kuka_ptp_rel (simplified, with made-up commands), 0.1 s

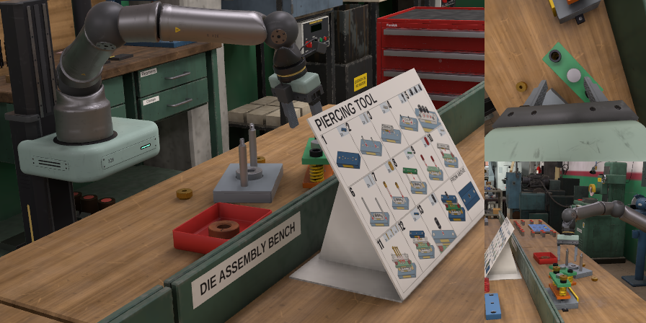R joints -141 -63 -106 73 -46 71 -47, 683 19 117, 9 30 -95, 96 -29 0, 73. Torso joints 520. Base. Camera 1495 -1477 552, -53 80 -29, 84 54 -5

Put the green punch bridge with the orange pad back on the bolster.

PTP_REL {A1 -3.02, A2 -0.67, A3 -0.74, A4 -3.15, A5 -2.54, A6 3.45, A7 -7.18}
GRIP(76.8)
